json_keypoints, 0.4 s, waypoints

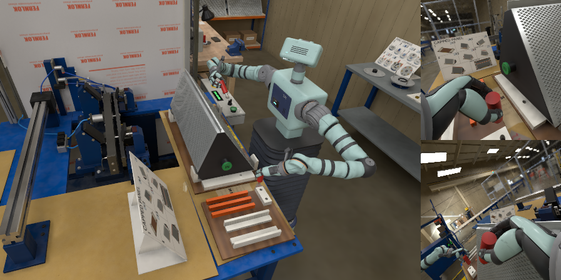R 374 -134 1287, -37 90 -21, 92 39 3, 22, tips 13 22 104, 18 56 105, 4 57 105. L 332 334 1057, -1 -57 -82, -100 0 1, 23, tips 13 -22 104, 17 -57 105, 3 -58 105. Base. Camera 903 1128 1984, -28 -73 -62, -95 32 5
{"right": {"points": [419.3, -242.7, 1312.4, 355.0, -142.5, 1286.5, 394.0, -126.1, 1287.6], "thumb": [13.0, 21.7, 104.1], "index": [18.0, 56.2, 105.0], "middle": [3.8, 57.0, 104.6]}, "left": {"points": [333.2, 403.2, 1154.8, 310.9, 334.3, 1056.8, 353.6, 334.4, 1056.3], "thumb": [12.6, -22.1, 104.1], "index": [17.4, -57.0, 105.1], "middle": [3.3, -57.8, 104.9]}, "base": [0.0, 0.0, 0.000]}

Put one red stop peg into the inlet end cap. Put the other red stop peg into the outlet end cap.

{"right": {"points": [365.2, -373.5, 1297.7, 331.8, -271.8, 1241.7, 358.2, -265.4, 1244.3], "thumb": [14.0, 30.0, 102.1], "index": [17.7, 51.4, 103.9], "middle": [4.1, 53.4, 103.2]}, "left": {"points": [341.7, 378.1, 1157.0, 327.0, 309.1, 1058.9, 354.7, 309.2, 1058.6], "thumb": [13.3, -30.8, 102.1], "index": [17.7, -51.6, 104.2], "middle": [3.5, -54.3, 104.1]}, "base": [0.0, -0.1, 0.000]}
